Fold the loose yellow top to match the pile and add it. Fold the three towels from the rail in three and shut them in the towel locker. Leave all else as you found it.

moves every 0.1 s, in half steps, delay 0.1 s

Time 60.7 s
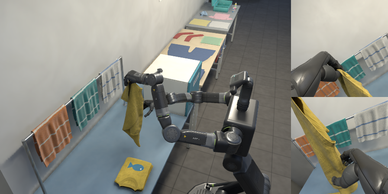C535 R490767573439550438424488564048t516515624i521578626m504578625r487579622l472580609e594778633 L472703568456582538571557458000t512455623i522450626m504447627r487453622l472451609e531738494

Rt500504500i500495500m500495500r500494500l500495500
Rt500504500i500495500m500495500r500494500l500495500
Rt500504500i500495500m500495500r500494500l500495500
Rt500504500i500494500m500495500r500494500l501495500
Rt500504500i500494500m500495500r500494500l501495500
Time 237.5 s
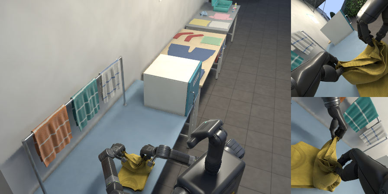C535 R494820519489596524424476561001t516544622i523560626m506560627r487550622l472552609e590811495 L455820527510595529465531412000t522449620i521436627m505456620r487451622l473449609e464782420

R490524466496502502500e499496507 L492524468496502502500
R491524469496502502500e499496507 L492524468496502502500
R492526468496502502500e497498503 L492526471496504502500
R492528468496502502500e497496506 L492526471496504502500
R493528469496502502500e497498500 L492528471496502502500
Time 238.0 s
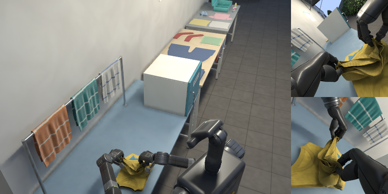C535 R491827511488597521425478562001t516544622i523560626m506560627r487550622l472552609e590810496 L453827520510596525462527411000t522449620i521436627m505456620r487451622l473449609e463784415

R492528471493502502500e497504489 L492528473496502502500
R492530471493502502500e497510480 L494530475494502503500
R493532472494502503500e499510480 L494532475493502502500
R495532476496502502500 L495532476493502502500
R495534476496502502500 L495532479
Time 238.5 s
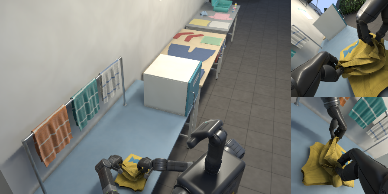C535 R489834505487598517427479565001t516544622i523560626m506560627r487550622l472552609e589812493 L451834514509597521461523411000t522449620i521436627m505456620r487451622l473449609e463786412

R494532478494502503500 L497532480494500503500
R497530480 L495530482
R497522486496500502500 L498524484496502502500
R500516489 L498516490
R500508494 L501506496
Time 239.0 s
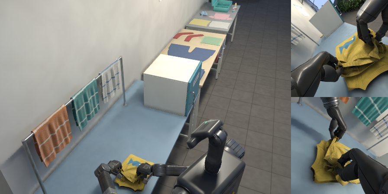C535 R487841501486598514427481566001t516544622i523560626m506560627r487550622l472552609e589813489 L450841510508598518460520410000t522449620i521436627m505456620r487451622l473449609e464787411

L501502499499500501500
hold
hold
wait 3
L503496500
hold
